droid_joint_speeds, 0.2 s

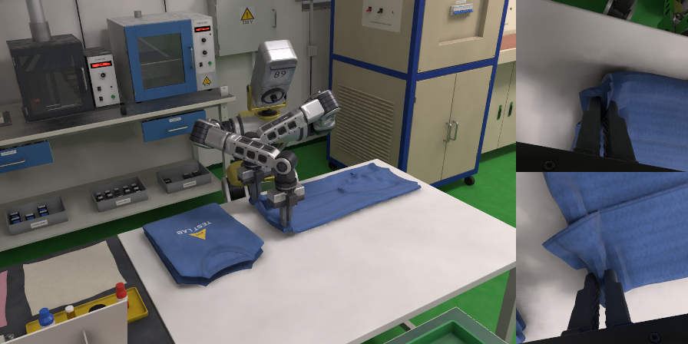R joints 115 16 -117 77 -62 78 38, 505 -74 41, 0 0 -100, -24 97 0, 8. L joints 124 -12 -108 88 -53 72 102, 316 -124 42, -1 4 -100, -24 97 4, 6. Torso joints 235. Base. Camera 1768 -473 854, -88 22 -43, 26 97 -3

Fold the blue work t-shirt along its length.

[0.08, -0.13, 0.08, -0.07, 0.08, 0.11, 0.07, 0.94, 0.13, 0.29, 0.08, 0.30, 0.02, -0.02, 0.03, 0.96, 0.000, 0.000, 0.000, 0.00]
